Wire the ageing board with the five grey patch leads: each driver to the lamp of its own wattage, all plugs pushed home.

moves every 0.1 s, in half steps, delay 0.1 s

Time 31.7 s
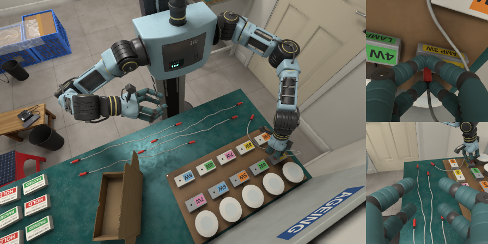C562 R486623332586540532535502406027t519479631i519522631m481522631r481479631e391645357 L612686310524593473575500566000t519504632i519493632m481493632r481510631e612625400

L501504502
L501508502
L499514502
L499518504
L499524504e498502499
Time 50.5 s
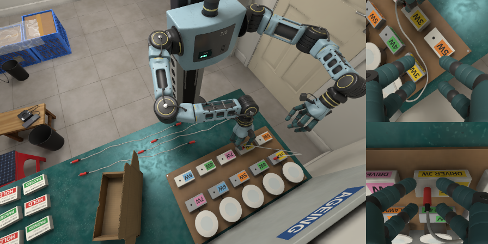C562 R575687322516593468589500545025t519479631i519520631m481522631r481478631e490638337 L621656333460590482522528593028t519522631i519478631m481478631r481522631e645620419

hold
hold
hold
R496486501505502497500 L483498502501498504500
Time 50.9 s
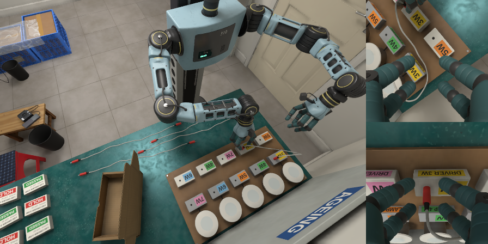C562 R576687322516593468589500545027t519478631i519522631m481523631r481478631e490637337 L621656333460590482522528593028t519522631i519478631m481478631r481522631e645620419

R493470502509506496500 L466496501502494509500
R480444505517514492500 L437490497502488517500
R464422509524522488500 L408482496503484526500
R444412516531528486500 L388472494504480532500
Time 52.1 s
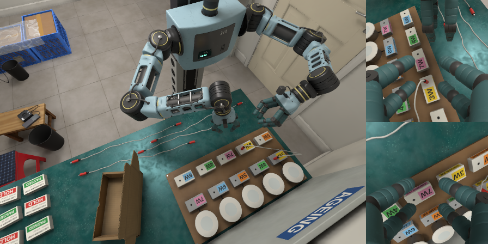C562 R546659332532595501595468500027t519478631i519522631m481522631r481478631e455633340 L577640330431567473482521596028t519522631i519478631m481478631r481522631e641623414

R384462537540532484500 L381432496504476540500e484494477
R384466539540534484500e357450592 L383432497504476538500
R382468538540532484500 L381436496504476538500
R384472539538532483500 L383442497504478538500
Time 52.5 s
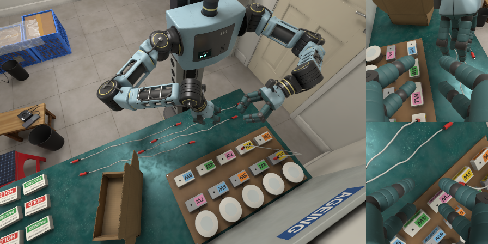C562 R526652339544588515588461473027t519478631i519522631m481522631r481478631e432626354 L555628329422551464464511593028t519522631i519478631m481478631r481522631e638621410

R391474536535530485500 L387452496505478536500
R411480530528526487500 L407470498504482530500
R436484522521518491500 L432486500502488523500
R465490513514510495500 L460496502500492515500
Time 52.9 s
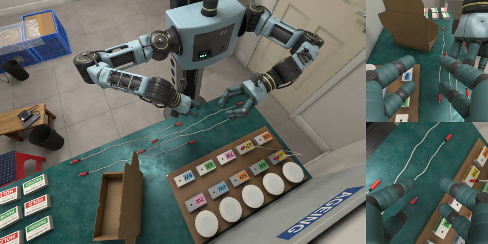C562 R511649344554581522579460454027t519478631i519522631m481522631r481478631e418613374 L539622328418539457454502589028t519522631i519478631m481478631r481522631e634620406

hold
R495498503
hold
hold
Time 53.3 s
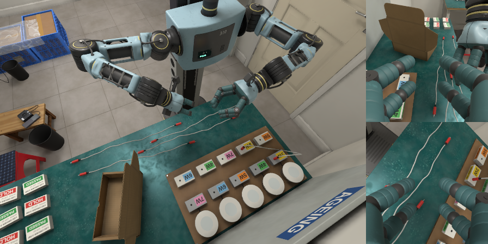C562 R509648344555580523578461451027t519478631i519522631m481522631r481478631e417611377 L536622328418536455452500588028t519522631i519478631m481478631r481522631e634621405

hold
hold
hold
R503500505 L505500504
hold
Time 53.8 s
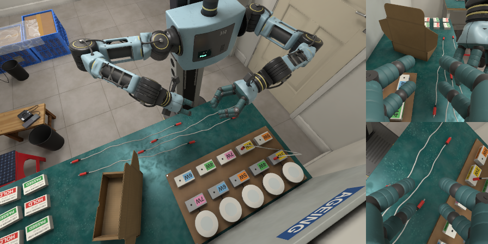C562 R509648345555580524578461451027t519478631i519522631m481522631r481478631e417611377 L536622328418536455452500588028t519522631i519478631m481478631r481522631e634621405

hold
R503498505
L501498502
R501498502
hold
B500498500
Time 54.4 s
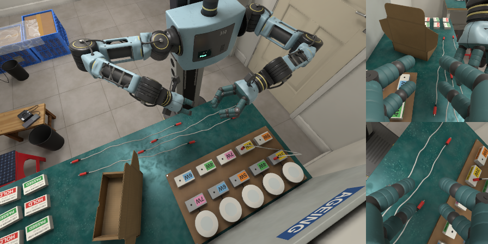C562 R509648345555580524578461451027t519478631i519522631m481522631r481478631e417611377 L537622328418536455452500588028t519522631i519478631m481478631r481522631e634621406

B498493500
B496485500
B494477500
B492469500
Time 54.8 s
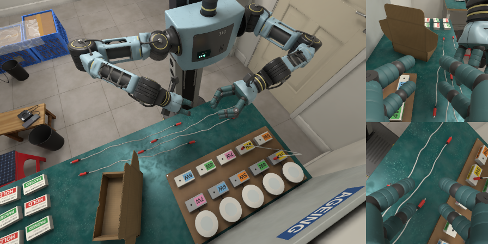C562 R506648344555580523578461451027t519478631i519522631m481522631r481478631e412611376 L534622327418535455452500588028t519522631i519478631m481478631r481522631e629621404

B490463501
B489456501
B488450501
B486445500
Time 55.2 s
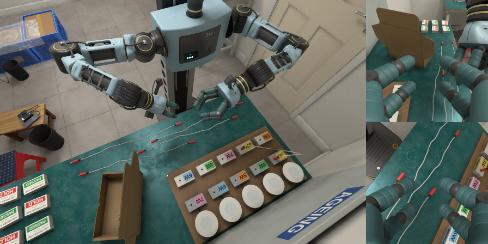C562 R489648341555580524578461451027t519478631i519522631m481522631r481478631e394611372 L517622324418536455452500588028t519522631i519478631m481478631r481522631e611621401

B485442500
B484438500
B484436501
B483434501
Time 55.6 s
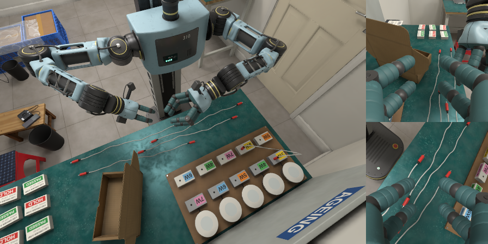C562 R463648335555580524578461451027t519478631i519522631m481522631r481478631e368611366 L491622318418536455452500588028t519522631i519478631m481478631r481522631e585621395

B483434501
B483434500
B484437500
B485439500
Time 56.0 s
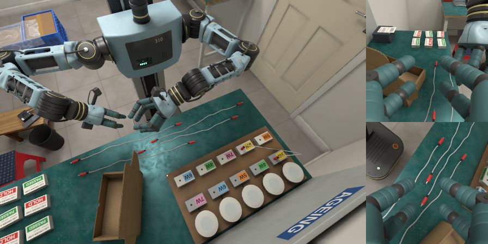C562 R432648328555580524578461452027t519478631i519522631m481522631r481478631e340611360 L459622311418536455452500588028t519522631i519478631m481478631r481522631e557621389

B486443501
B487447501
B488452500
B489458500
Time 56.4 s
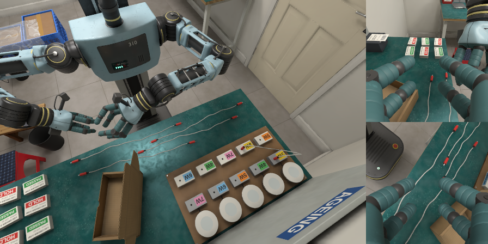C562 R412648323555580524578461452027t519478631i519522631m481522631r481478631e317611354 L439622307418536455452500588028t519522631i519478631m481478631r481522631e534621384

B491465500
B493472500
B495480500
B496488501
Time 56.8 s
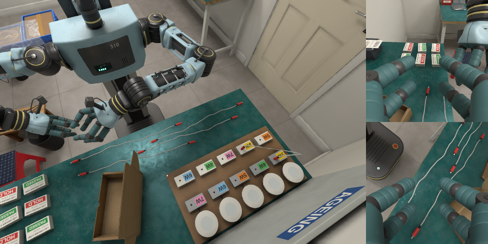C562 R397648320555580524578461452027t519478631i519522631m481522631r481478631e305611351 L425622304418536455452500588028t519522631i519478631m481478631r481522631e522621382

hold
hold
hold
hold
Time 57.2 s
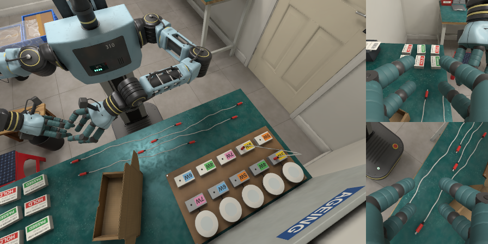C562 R396648320555580524578461452027t519478631i519522631m481522631r481478631e304611351 L424622304418536455452500587028t519522631i519478631m481478631r481522631e520621382

hold
hold
hold
hold
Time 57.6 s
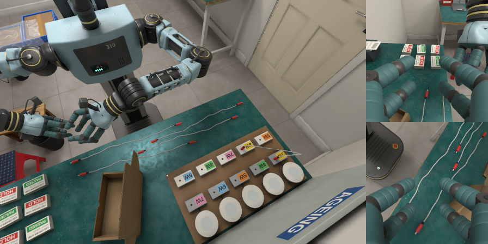C562 R396648320555580524578461452027t519478631i519522631m481522631r481478631e304611351 L423622303418536455452500587028t519522631i519478631m481478631r481522631e520621382

hold
hold
R499498502 L497500503
R494494500502502499500 L487504501
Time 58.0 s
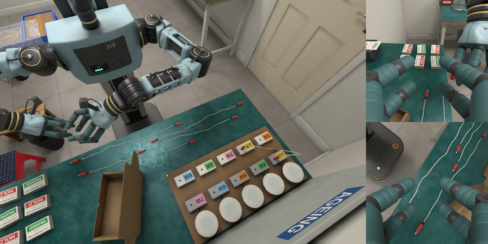C562 R396648320555580524578461452027t519478631i519522631m481522631r481478631e304611351 L424622303418536455452500587028t519522631i519478631m481478631r481522631e520621382

R485488496505504497500 L473512499
R468478489510510494500 L454536494
R453470483516514494500 L441564490
R446460479519518491500 L435592488
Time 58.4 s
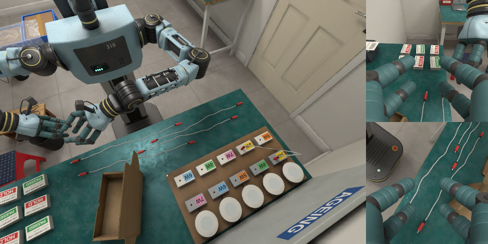C562 R392645318558578525575461447027t519478631i519522631m481522631r481478631e303609355 L418627302418536455452500588028t519522631i519478631m481478631r481522631e517622379

R446456477519518491500 L435608486
R455460482517514492500 L444620487e461544475
R468468489514510495500 L450624484
R483480495 L459628485
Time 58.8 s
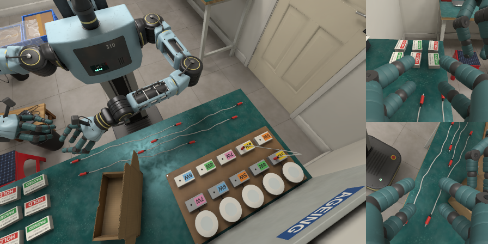C562 R384639315563572527569464437027t519478631i519522631m481522631r481478631e302607360 L408645299418536455452500588028t519522631i519478631m481478631r481522631e511629374

L464630482
L470632481
L477632479
L485628477
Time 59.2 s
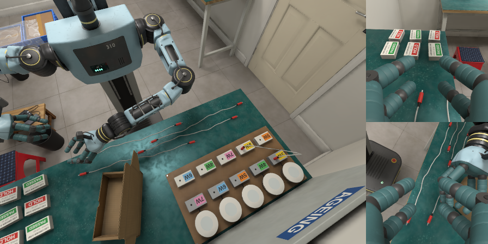C562 R383638314564572528568465436027t519478631i519522631m481522631r481478631e302607360 L402668295418536455452500588028t519522631i519478631m481478631r481522631e503641373

L494622478
L501600482
L504574486
L504542493
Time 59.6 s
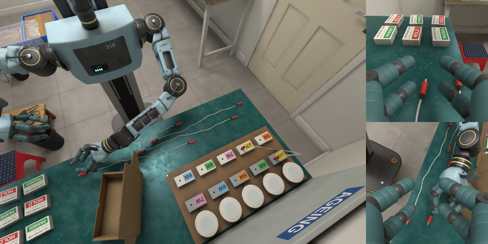C562 R383638314564572528568465436027t519478631i519522631m481522631r481478631e302607360 L401683292418536455452500588028t519522631i519478631m481478631r481522631e495654376

hold
hold
hold
hold
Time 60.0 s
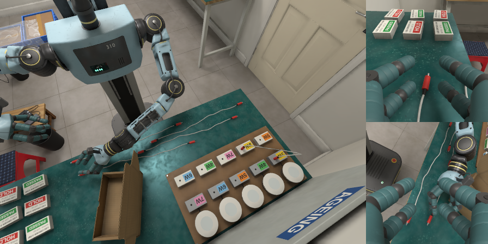C562 R383638314564572528568465436027t519478631i519522631m481522631r481478631e302607360 L402686292418536455452500588028t519522631i519478631m481478631r481522631e494656376

hold
hold
hold
L499496502
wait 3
L498504501
L492510498500498500500
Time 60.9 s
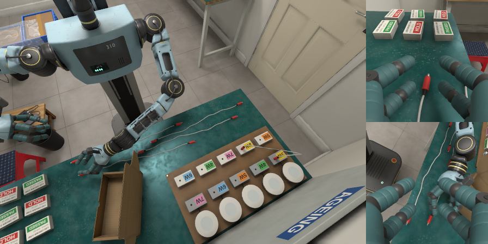C562 R383638314564572528568465436027t519478631i519522631m481522631r481478631e302607360 L401686292418536455452500588028t519522631i519478631m481478631r481522631e494656376

L484522491500496500500e475504493
L476532487500494500500t500496500i500504500m500504500r500496500
L477542485500492500500t500495498i500506498m500506498r500494498
L480548488500492500500t500495500i500504500m500505500r500496500
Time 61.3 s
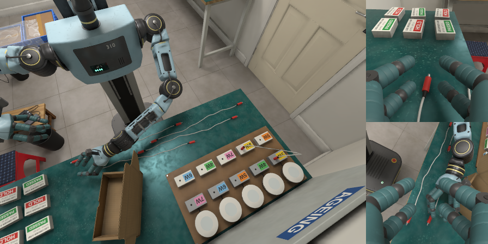C562 R383638314564572528568465436027t519478631i519522631m481522631r481478631e302607360 L398690290419536453450500586022t519519631i519481631m481480631r481520631e489657375

L488542492500492500500t500495500i500504500m500505500r500496500
L492532498r500497501
L498520501498496499500t500495500i500504500m500504500r500496500
Lt500495500i500504500m500504500r500496500
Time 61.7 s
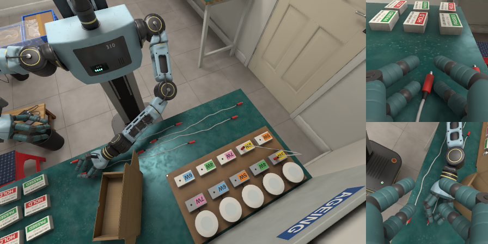C562 R383638314564572528568465436027t519478631i519522631m481522631r481478631e302607360 L396696288421536450447500585013t519513631i519485631m481485631r481515631e484660376

L499502502t500495500i500504500m500504500r500495500
L499498502t500495500i500504500m500504500
L499490502t500495500i500504501m500502500r500495500
L499480502t500495500i500504501m500500499r500500499
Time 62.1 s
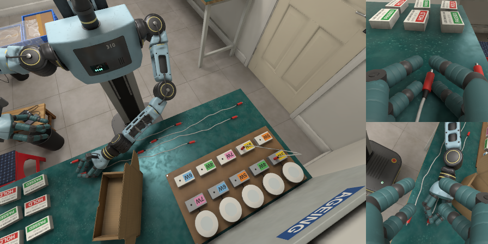C562 R383638315564572528568465436027t519478631i519522631m481522631r481478631e302607360 L396696288421536450446500584003t519508631i519489631m481487631r481513631e484660376

L501460502t500497500i500504500m500500499r500500499
L501446502t500504500i500501500m500504500r500496500
L501442504t500504500m500505500r500495500
L501450502m500506500r500494500e521460483
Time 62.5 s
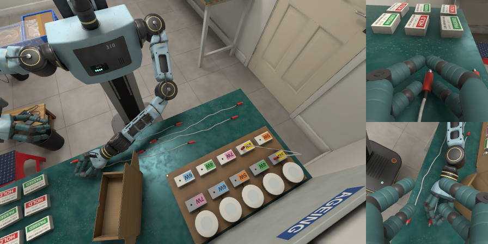C562 R383638314564572528568465436027t519478631i519522631m481522631r481478631e302607360 L396691288421536450446500584000t519507631i519491631m481487631r481513632e488656374

L501466504m500506499r500494499
Lm500506499
Lm500507498r500493498
Lr500492497
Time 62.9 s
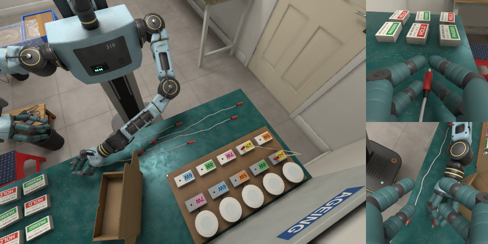C562 R383638314564572528568465436027t519478631i519522631m481522631r481478631e302607360 L396686288421536450446500584002t519509631i519491631m481488633r481512633e490652372

Lm500507497
Lm500508497
R501502502501502498500 L504492507501502498500r500491496
R506506502502504499500 L507482519500504494500m500509497
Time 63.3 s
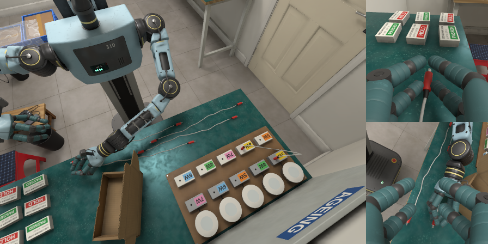C562 R383638314564572528568465436027t519478631i519522631m481522631r481478631e302607360 L396686288421536450446500584002t519509631i519491631m481488632r481512633e490652372

R513512499505506497500 L521464537497508487500m500509496r500490496
R520522495509510496500 L537446562496514478500r500490496
R527530493512512493500 L561432579494520469500m500510495r500489495
R531534492515514492500 L580424586494524463500
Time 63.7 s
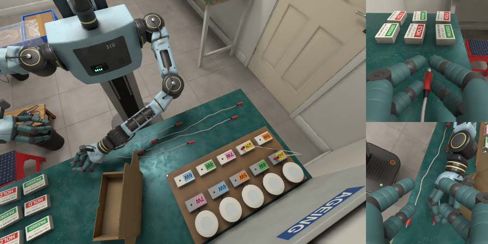C562 R385641313567569528564466431027t519478631i519522631m481522631r481478631e302607358 L401679296422542454452507587002t519509631i519491631m481489632r481512632e500641372

R533536492517514492500 L597424585494526461500e598410537
R534536491517516492500 L609428579493526459500m500511496r500488495e591420548
R534536491517516492500 L619436572493526459500m500511495r500488494e586432559
R536534489517516492500 L628444564493528459500m500512495e578446565
